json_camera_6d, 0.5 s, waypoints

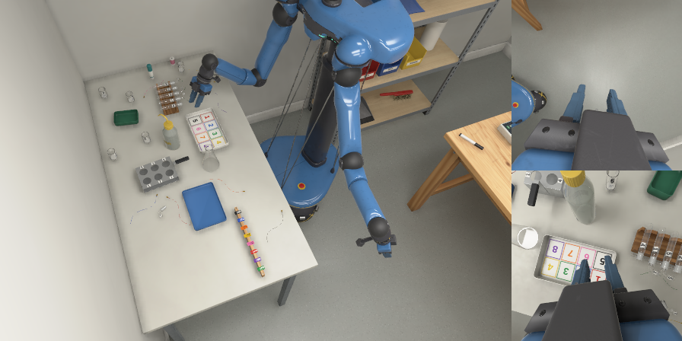R -297 -330 1912, -40 72 56, -73 -62 29, 30. L 540 324 1617, 40 51 76, -9 85 -52, 42. Base. Camera 1616, 3 -53 -85
{"right": {"position": [-0.297, -0.330, 1.912], "rotation": [-0.560, 0.293, -0.775, -0.726, -0.623, 0.289], "gripper": 0.030}, "left": {"position": [0.540, 0.324, 1.617], "rotation": [0.914, -0.138, -0.382, -0.089, 0.850, -0.520], "gripper": 0.042}, "base": [0.000, 0.000, 0.000]}

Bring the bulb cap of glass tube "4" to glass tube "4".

{"right": {"position": [-0.297, -0.330, 1.913], "rotation": [-0.560, 0.293, -0.775, -0.726, -0.623, 0.290], "gripper": 0.030}, "left": {"position": [0.539, 0.324, 1.617], "rotation": [0.913, -0.136, -0.385, -0.093, 0.849, -0.521], "gripper": 0.042}, "base": [0.000, 0.004, -0.024]}
